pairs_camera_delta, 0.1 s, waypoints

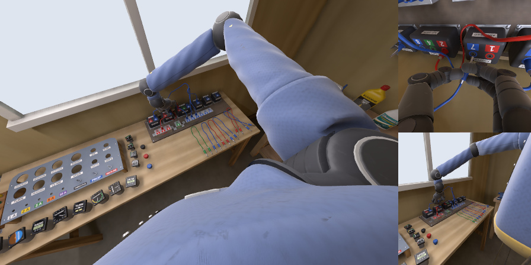R -234 -195 1006, 2 -7 100, -92 39 4, 0, tips 0 -13 159, 15 3 157, -15 13 161. Base. Head -24 57. Camera 863, 0 -55 -84

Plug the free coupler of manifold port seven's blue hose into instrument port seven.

position x=+0 y=+4 z=+17 rotation rx=-0.2 ry=-0.1 rz=-0.2 thumb thumb_x=+0 thumb_y=+7 thumb_z=-4 index index_x=+0 index_y=+0 index_z=+0 middle middle_x=+0 middle_y=-9 middle_z=-4 | base forward=+0 left=+0 turn_left=+0.0 | head pan=+0.1 tilt=+0.0
